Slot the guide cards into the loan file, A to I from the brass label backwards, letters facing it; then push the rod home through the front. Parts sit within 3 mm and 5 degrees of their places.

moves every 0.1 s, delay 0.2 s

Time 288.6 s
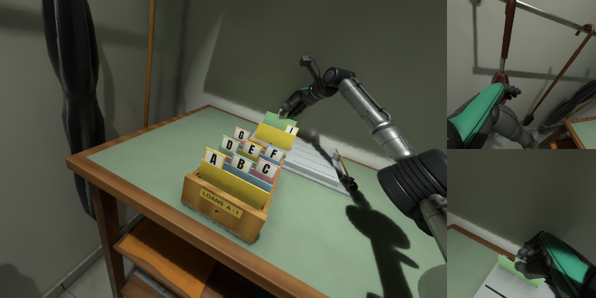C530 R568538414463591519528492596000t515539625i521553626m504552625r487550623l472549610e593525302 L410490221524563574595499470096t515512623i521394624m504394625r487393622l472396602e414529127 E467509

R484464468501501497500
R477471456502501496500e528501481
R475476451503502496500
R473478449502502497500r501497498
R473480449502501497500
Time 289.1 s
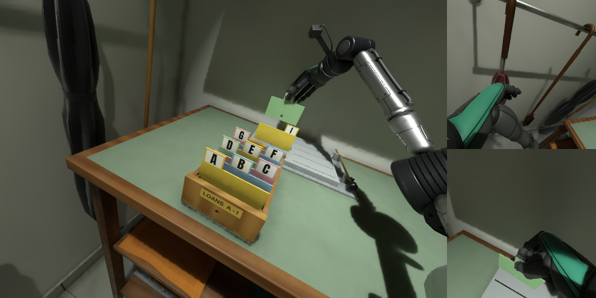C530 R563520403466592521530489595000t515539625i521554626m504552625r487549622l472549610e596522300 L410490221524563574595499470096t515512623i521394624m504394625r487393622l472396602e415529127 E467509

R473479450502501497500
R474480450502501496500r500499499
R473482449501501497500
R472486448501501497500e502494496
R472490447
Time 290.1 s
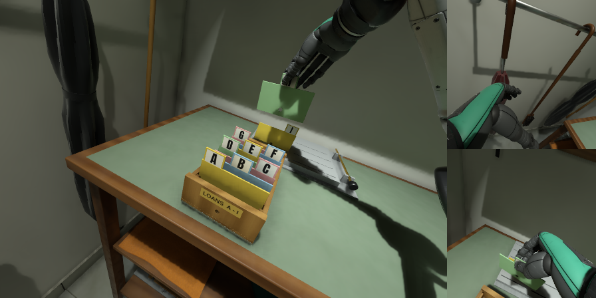C530 R538505352477592530533479592000t515539625i521554626m504552625r487549621l472549610e604520293 L410490221524563574595499470096t515512623i521394624m504394625r487393622l472396602e414529127 E467509

R487505475
R494503488m500498498
hold
hold
hold
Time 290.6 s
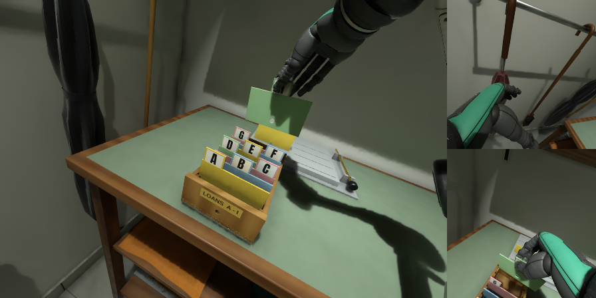C530 R530507336477593530533479592000t515540624i521554626m504552626r487548621l472549610e602518294 L410490221524563574595499470096t515512623i521394624m504394625r487393622l472396602e414529127 E467509

R499508502498497500500
R498517505496495500500
R498525507494495501500
R499526508494496501500m500499500r500499500
R500524507494497502500
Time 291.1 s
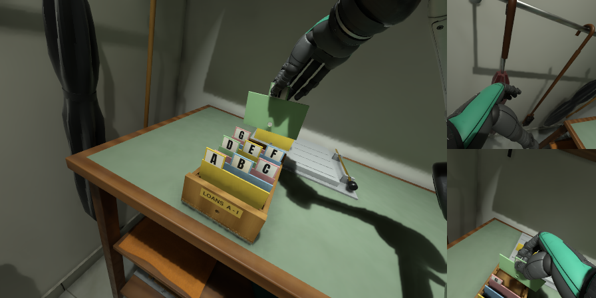C530 R529510337476593526530482594000t515539624i521554626m504552625r488548621l472549610e603520294 L410490221524563574595499470096t515512623i521394624m504394625r487393622l472396602e414529127 E467509

R501521506495498502500
R501518503
R499515502
R498513501
R497512501500500501500
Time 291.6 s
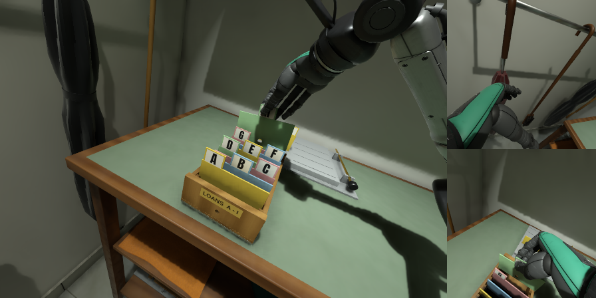C530 R529522339472595516526491596000t515539624i521554626m504552625r487549622l472549610e607524291 L410490221524563574595499470096t515512623i521394624m504394625r487393622l472396602e414529127 E467509

R501514499502500504500
R505514497503500507500
R506509497
R503503499501500503500
Rt499508498m501500500r501498499
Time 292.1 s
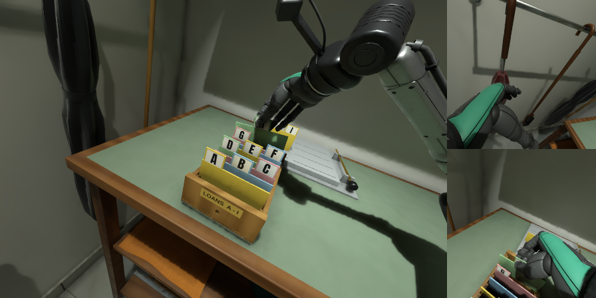C530 R529529339468593518526490596000t515539624i521554626m504552625r487549622l472549610e611528287 L410490221524563574595499470096t515512623i521394624m504394625r487393622l472396602e414529127 E467509

hold
hold
R502506499501500502500
R504514498502500503500
R505519498502500504500
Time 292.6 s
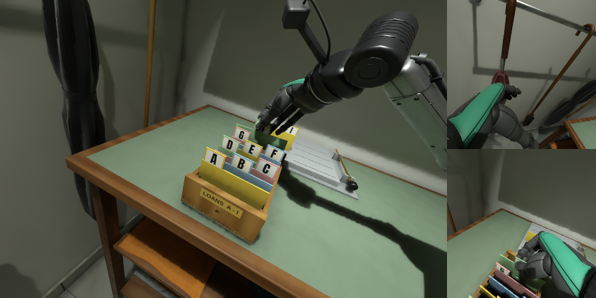C530 R529530339466592519527490596000t515540625i521554626m505552625r488548622l472549610e613528286 L410490221524563574595499470096t515512623i521394624m504394625r487393622l472396602e414529127 E467509

R505517498502500504500t500506498i500495498r500499499
R503510498501500503500t500502499i500498499r500499500
R501504499t500499500i500501500m500501500r500501500l500501500
Rt500499500i500501500m500502500r500502500l500502500
Rt500498500i500502500m500503500r500503500l500503500
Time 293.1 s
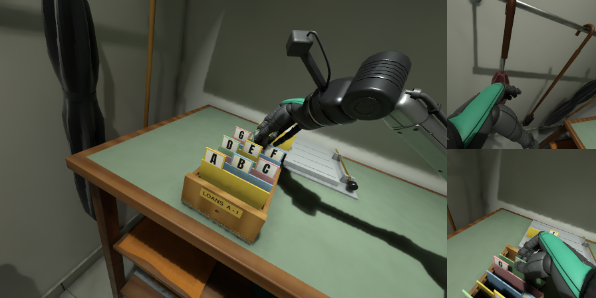C530 R531537339461589522527489596000t515539625i521554626m505552625r488548621l472549610e618532279 L410490221524563574595499470096t515512623i521394624m504394625r487393622l472396602e414529127 E467509

Rt500498500i500503500m500503500r500503500l500503500
Rt500495500i500505500m500506500r500507500l500507500
Rt500494500i500506500m500507500r500511500l500510500
Rr500509500
Rt500498500i500502500m499503500r500506500l500507500
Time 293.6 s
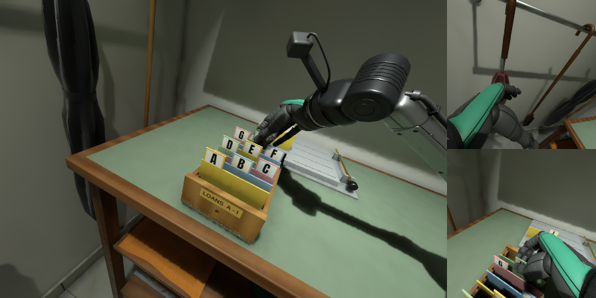C530 R531537339460589521527489596006t515536625i521558626m505556625r488553621l472554609e618532279 L410490221524563574595499470096t515512623i521394624m504394625r487393622l472396602e414529127 E467509

hold
hold
hold
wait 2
R500485500
R503472502
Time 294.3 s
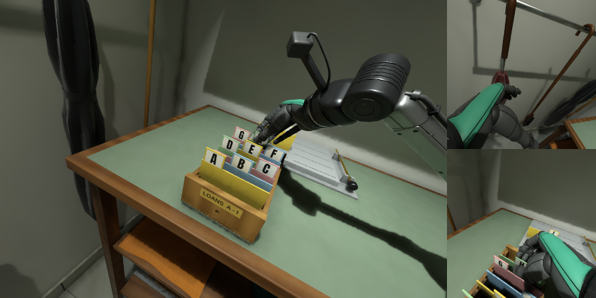C530 R531537339460589521527489596015t515532625i521562626m504562625r488562621l472564609e618532279 L410490221524563574595499470096t515512623i521394624m504394625r487393622l472396602e414529127 E467509

R512465512500500499500
R523471523499501498500
R534483534498501497500
R539496539497501496500
R541503542497501495500
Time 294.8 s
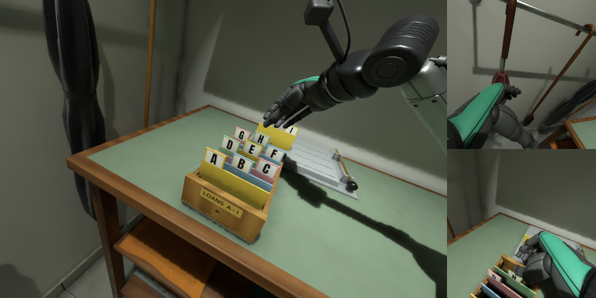C530 R535526343461590521527489596015t515532625i521562626m504562625r488562621l472564609e616530282 L410490221524563574595499470096t515512623i521394624m504394625r487393622l472396602e415529127 E467509

R541505542498501495500
R540508542499501496500
R539510539499501496500
R532512532
R523512523500501498500
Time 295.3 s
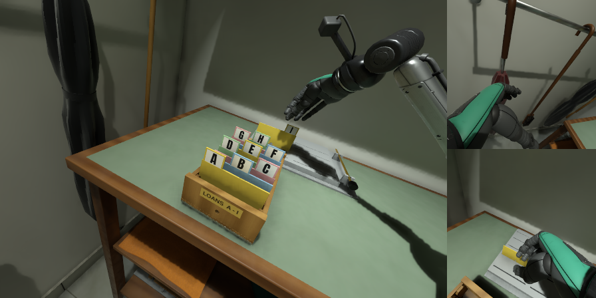C530 R554526364468593517528492596015t515532625i521562626m504562625r488562621l472564609e616530282 L410490221524563574595499470096t515512623i521394624m504394625r487393622l472396602e414529127 E467509

R512508512
R504503504
hold
hold
R498508500
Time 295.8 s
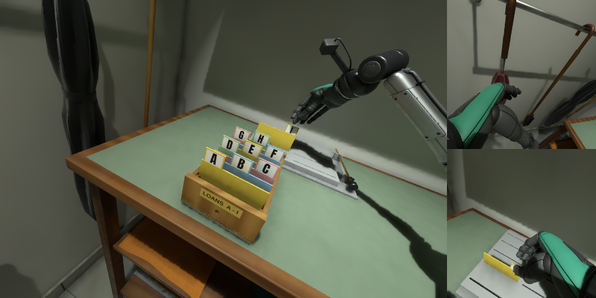C530 R564531374471594516528492596015t515532625i521562626m504562625r488562621l472564609e616531282 L410490221524563574595499470096t515512623i521394624m504394625r487393622l472396602e414529127 E467509

R497516501
R497521500
R499520500
R500512500
R500505500
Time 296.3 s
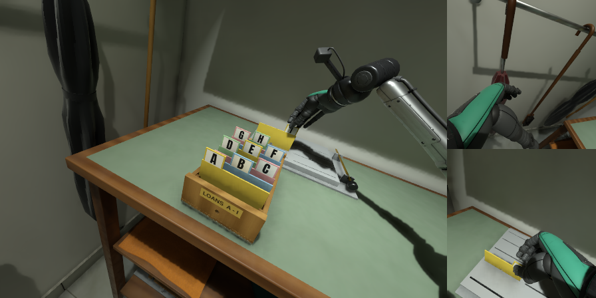C530 R563536374471594517529492596015t515532625i521562626m504562625r488562621l472564609e617531280 L410490221524563574595499470096t515512623i521394624m504394625r487393622l472396602e414529127 E467509

hold
Rt500505500i500496500m500497500r500498500l500496500
Rt500507500i500494500m500495500r500495500l500494500
Rt500507500i500493500m500495500l500494500
Rt500506500i500493500m500495500r500495500l500494500
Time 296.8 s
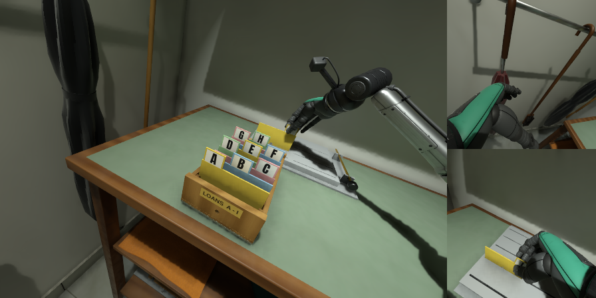C530 R563539374471594517529492596014t515532625i521561626m504562625r488562621l472563610e618532279 L410490221524563574595499470096t515512623i521394624m504394625r487393622l472396602e414529127 E467509

Rt500506500i500493500m500495500r500495500l500494500
Rt500503499i500496499m500495500r500495500
Rt500504499i500495499m500499500r500494500l500496500
Rt501508497i500495498m500500499r500493500l500496500
Rt501512496i500496498
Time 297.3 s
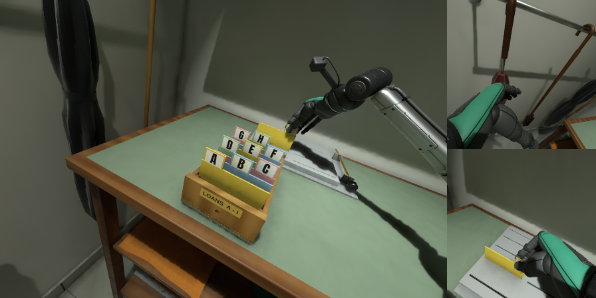C530 R563539374471594517529492595000t515539626i521554627m504554626r488554622l472554610e618532279 L410490221524563574595499470096t515512623i521394624m504394625r487393622l472396602e414529127 E467509

Ri499495498m500500499r500498499
R500494500t500510497i499494498r500498499
R500484500t500509497i499493498r501497499
R499470497
R495459491501501501500
